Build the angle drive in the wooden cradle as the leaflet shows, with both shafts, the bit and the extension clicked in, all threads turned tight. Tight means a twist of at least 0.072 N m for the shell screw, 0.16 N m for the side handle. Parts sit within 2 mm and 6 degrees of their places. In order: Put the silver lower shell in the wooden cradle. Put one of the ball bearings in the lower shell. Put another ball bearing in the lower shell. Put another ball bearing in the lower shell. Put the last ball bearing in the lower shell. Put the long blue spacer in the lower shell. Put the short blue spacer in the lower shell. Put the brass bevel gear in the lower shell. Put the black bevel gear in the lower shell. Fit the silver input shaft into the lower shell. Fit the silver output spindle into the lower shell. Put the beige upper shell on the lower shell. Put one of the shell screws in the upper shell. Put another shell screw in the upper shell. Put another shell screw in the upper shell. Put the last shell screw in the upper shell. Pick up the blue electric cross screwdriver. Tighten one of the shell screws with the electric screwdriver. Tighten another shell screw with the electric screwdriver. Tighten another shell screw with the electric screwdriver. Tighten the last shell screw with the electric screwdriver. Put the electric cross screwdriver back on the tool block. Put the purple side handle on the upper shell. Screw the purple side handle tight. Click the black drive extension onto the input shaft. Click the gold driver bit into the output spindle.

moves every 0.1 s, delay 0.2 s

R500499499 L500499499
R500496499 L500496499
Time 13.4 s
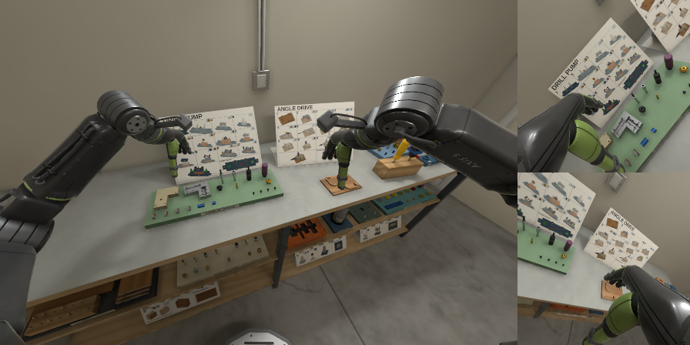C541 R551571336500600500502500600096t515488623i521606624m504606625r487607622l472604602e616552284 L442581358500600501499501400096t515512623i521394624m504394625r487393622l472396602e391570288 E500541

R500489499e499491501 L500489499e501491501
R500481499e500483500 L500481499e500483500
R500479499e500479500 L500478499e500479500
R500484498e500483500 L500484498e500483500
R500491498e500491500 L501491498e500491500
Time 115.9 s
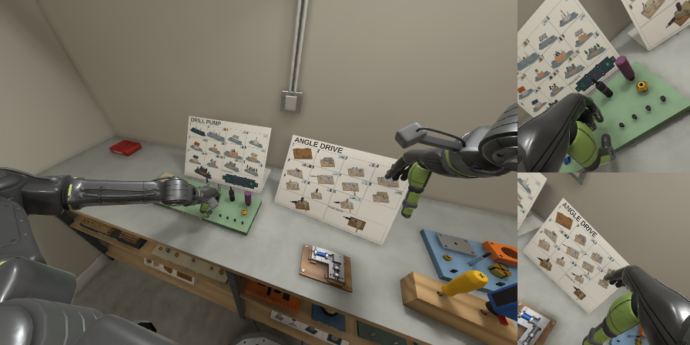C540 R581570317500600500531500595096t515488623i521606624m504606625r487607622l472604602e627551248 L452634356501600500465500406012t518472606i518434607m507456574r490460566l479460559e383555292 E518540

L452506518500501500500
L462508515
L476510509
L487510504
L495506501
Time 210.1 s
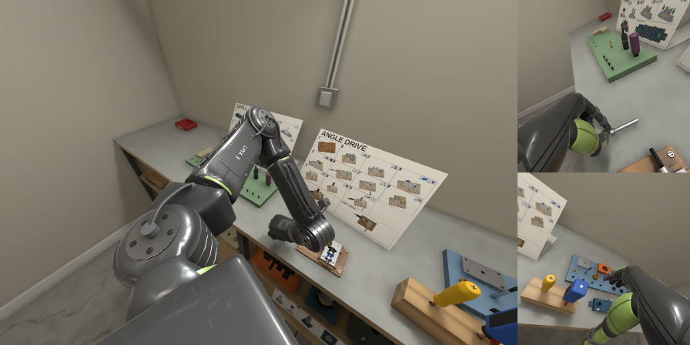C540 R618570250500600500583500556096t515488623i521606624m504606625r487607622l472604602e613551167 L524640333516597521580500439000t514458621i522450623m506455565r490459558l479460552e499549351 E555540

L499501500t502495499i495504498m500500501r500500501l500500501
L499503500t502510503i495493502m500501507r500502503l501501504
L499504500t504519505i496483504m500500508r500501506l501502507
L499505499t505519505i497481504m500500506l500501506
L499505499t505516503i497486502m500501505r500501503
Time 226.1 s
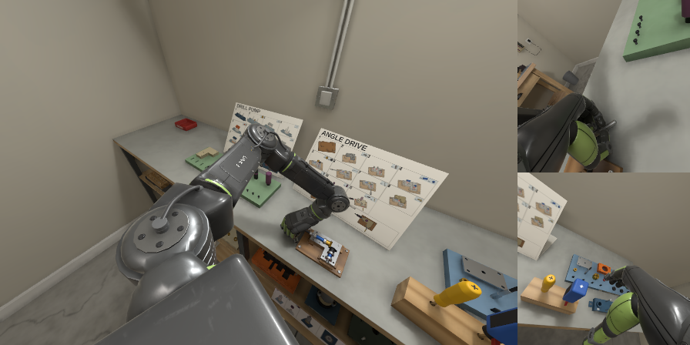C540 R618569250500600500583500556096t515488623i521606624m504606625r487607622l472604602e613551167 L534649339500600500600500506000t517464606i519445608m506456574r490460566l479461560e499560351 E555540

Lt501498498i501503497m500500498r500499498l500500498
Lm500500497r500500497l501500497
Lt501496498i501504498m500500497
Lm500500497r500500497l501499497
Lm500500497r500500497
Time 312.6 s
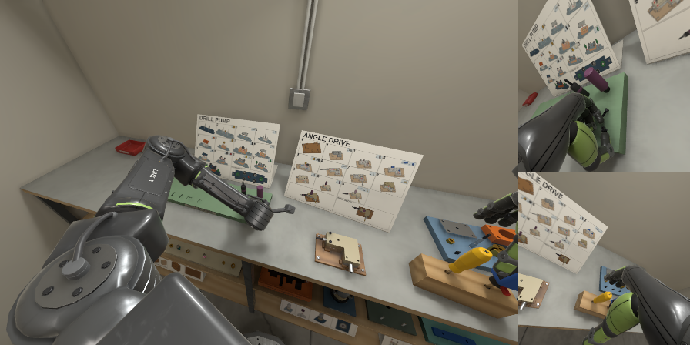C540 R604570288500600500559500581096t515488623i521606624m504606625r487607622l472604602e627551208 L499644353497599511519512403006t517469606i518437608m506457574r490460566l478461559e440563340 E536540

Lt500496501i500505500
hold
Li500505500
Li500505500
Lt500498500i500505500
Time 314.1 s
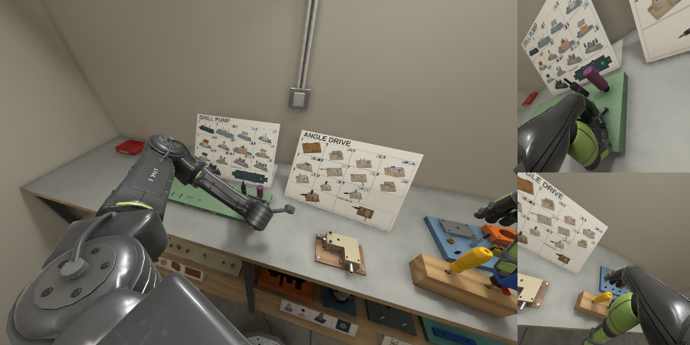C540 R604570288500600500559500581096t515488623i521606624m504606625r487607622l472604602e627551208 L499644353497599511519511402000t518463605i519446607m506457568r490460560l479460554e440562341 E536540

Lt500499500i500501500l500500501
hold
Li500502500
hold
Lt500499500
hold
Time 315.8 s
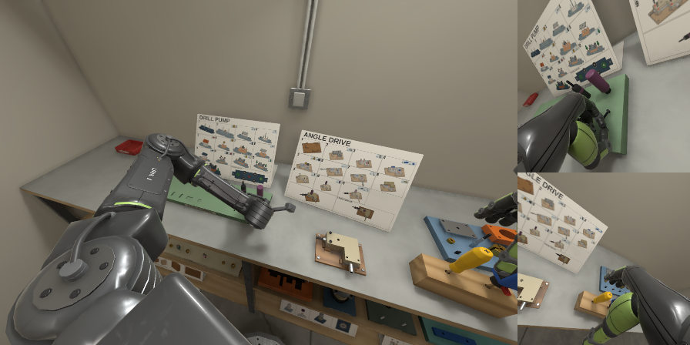C540 R604570288500600500559500581096t515488623i521606624m504606625r487607622l472604602e627551208 L499642352497599511519511402000t517462606i519447608m506456567r490459561l478459555e439561340 E536540

L526483485500508500500i500502500e522492505
L539487478500513500500
L549490472500519500500t500498499i500502499r500499499
L552493469499524500500t500497499i500503498m500500499l501500499e540499503
L554494468499528500500i501503498r500499498e538495502
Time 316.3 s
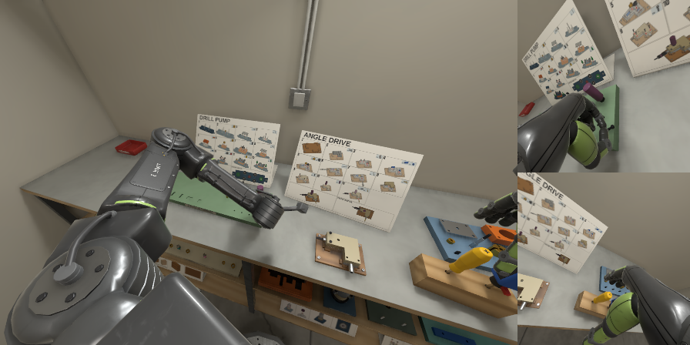C540 R604570288500600500559500581096t515488623i521606624m504606625r487607622l472604602e627551208 L510634347499599512508512401000t518461606i519449608m506456567r490459561l478459555e447558342 E536540

L539495477500521499500t500499500i500502500m500500498l500500498e527497500
L517497490500510499500m500500499l500500499e510498500
Li500502499m500500501r500500501l500500501
Lt500498499
L499499500500500500500m500500502
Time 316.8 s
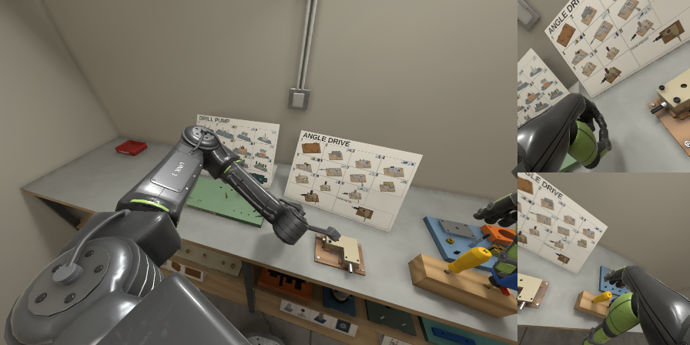C540 R604570288500600500559500581096t515488623i521606624m504606625r487607622l472604602e626551208 L531632334502599511472511405000t517461606i519449608m506456566r490458559l478459553e462558343 E536540

L499494500500499500500
L497490501500498500500
L488490507499494500500t501500500i500499500m500500502r500501501l501501501
L479493514498489500500t500503500i499494500m500501503r500502503l500500502
L470498521497482500500t500507502i499490500m500501504r500502504l500500502e477497500
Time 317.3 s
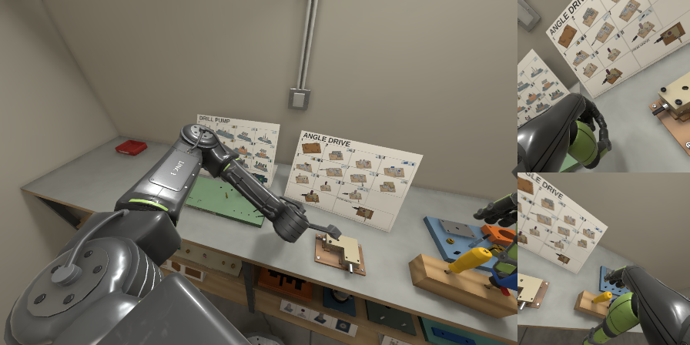C540 R604570288500600500559500581096t515488623i521606624m504606625r487607622l472604602e627551208 L530630335502599510473511404000t517461606i519449608m506456568r490458560l478459555e460556343 E536540

L464504525496476500500t500506500m500501504l500500502e476500499
L460507528495473500500t500504500m500500502r500500502l500500502e472502498
L460509528495473500500m500499502r500500502e472504497
L467512523497478499500r500499502
L475517516498484500500l501501501
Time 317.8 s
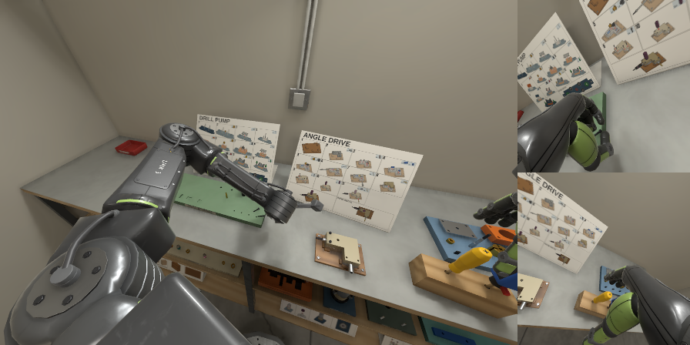C540 R604570288500600500559500581096t515488623i521606624m504606625r487607622l472604602e627551208 L515630346500600504507504400004t517467606i518439608m507457573r490461564l478460558e449556343 E536540

L486516508499491500500
L495513503499496500500
L499507500
Ll500500501
hold
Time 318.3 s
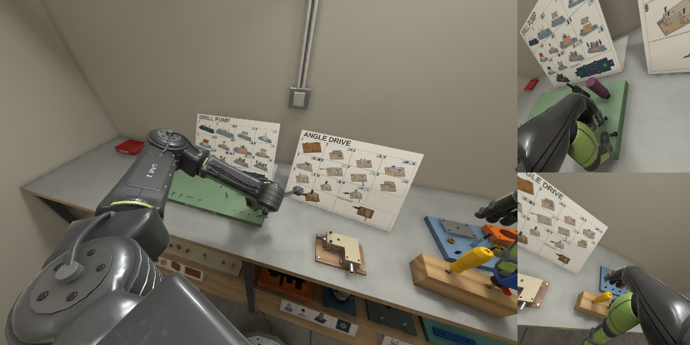C540 R604569288500600500559500581096t515488623i521606624m504606625r487607622l472604602e627551208 L504637354500600500533499405005t517468606i518439608m507456574r490460566l479461559e443559341 E536540

hold
L499501499501508500500
L499503498501516500500
L499504497500521500500e485497496
L499504497500522500500e484495496
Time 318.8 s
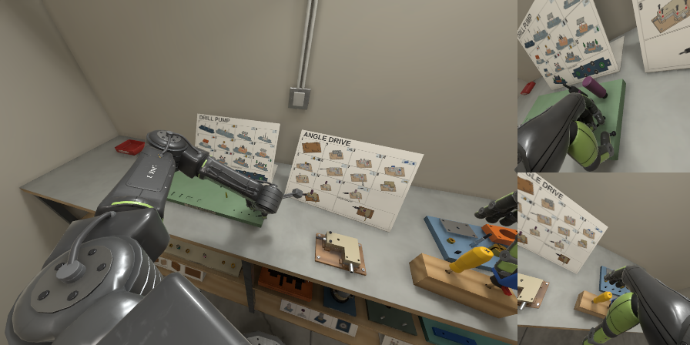C540 R604569288500600500559500581096t515488623i521606624m504606625r487607622l472604602e627551208 L504639354500600500525500403005t517468606i518439608m507456574r490460566l478461560e442560341 E536540

L499506497500517500500
L499508498500509500500
L500505499
L499505499t500495500i500505500
hold
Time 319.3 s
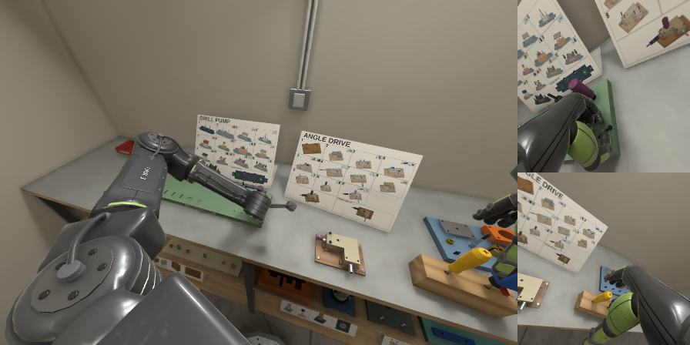C540 R604571288500600500559500581096t515488623i521606624m504606625r487607622l472604602e627552208 L504643353500600500497500400005t517468606i518439608m507456574r490460566l478461560e436560340 E536540

Li500505500
Li501505500
Lt500499500i501505500
L500499500t500498500i501504500
Lt500498500
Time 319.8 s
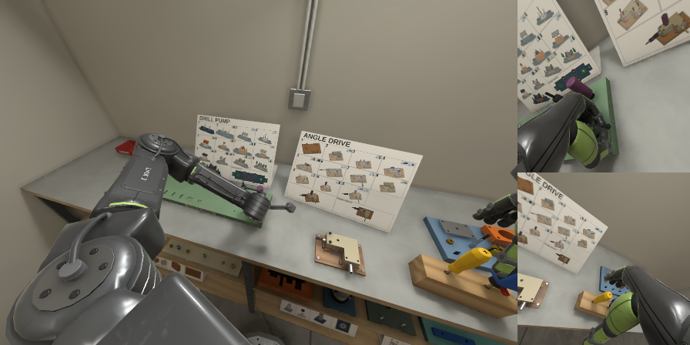C540 R604570288500600500559500581096t515488623i521606624m504606625r487607622l472604602e627551208 L504645353500600500498500400000t517463606i519446608m507456574r490460566l478461560e436561340 E536540

L500499499t500500499i500501499
Lt500498498i500503497m500500499r500500498l501500498
Lt501497498i501504497m500500497r500500497
Li501504498r500500497l501500497
Lm500500497r500500497
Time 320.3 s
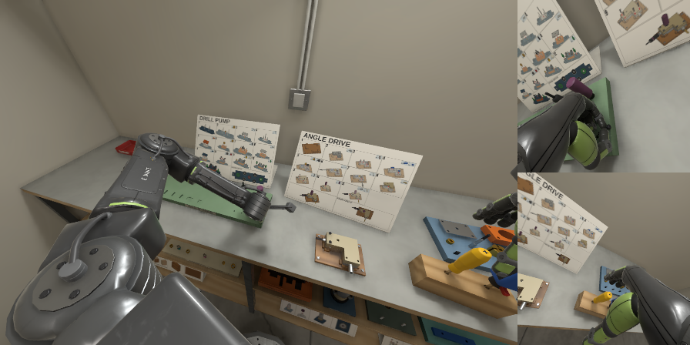C540 R604570288500600500559500581096t515488623i521606624m504606625r487607622l472604602e627551208 L504645353500600500498500400000t517463606i519448608m507456573r490460565l479461559e436561340 E536540

L500497499m500500497r500500497l500500498
L500494499m500500497r500500497l500500498
L499492499
L499492499m500500497r500499497l500499498
L500492499
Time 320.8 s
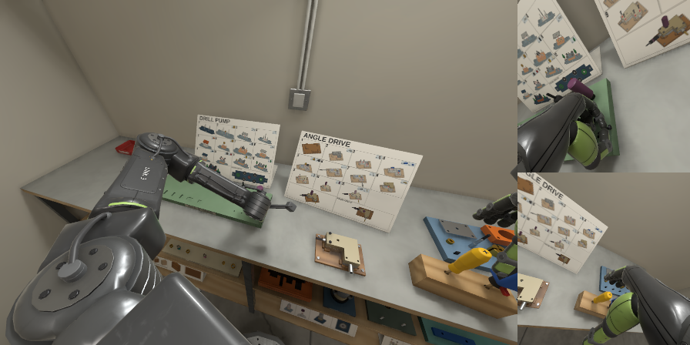C540 R604571288500600500559500581096t515488623i521606624m504606625r487607622l472604602e627551208 L504643353500600500498500400000t518463606i520449608m507456568r490460561l479460555e436561340 E536540

L500492499
L499493499t500496498m500499498r500499499l500499498
L499493499
hold
hold
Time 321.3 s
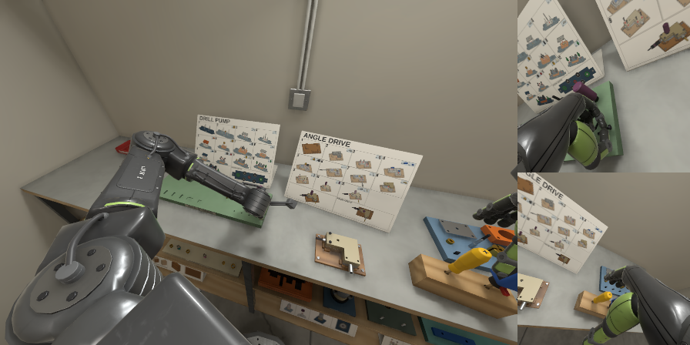C540 R604570288500600500559500581096t515488623i521606624m504606625r487607622l472604602e627551208 L504640353500600500498500400000t518463606i520449608m507455565r490459558l478459552e435559339 E536540

hold
L503495498500501499500
L508490495498503498500
L517488489496506495500e502494501
L525490484494508490500e501494501
L532493479491510485500
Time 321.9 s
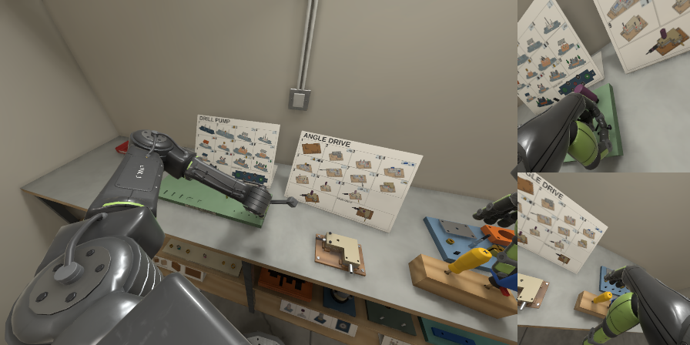C540 R604570288500600500559500581096t515488623i521606624m504606625r487607622l472604602e627551208 L507637351502600498495498400000t518463606i520449608m507455564r490458558l478459552e434557339 E536540

L535496477489511481500
L536498476488512477500
L536500476487511475500
L537500474487511474500e496514498
L537501474489510473500
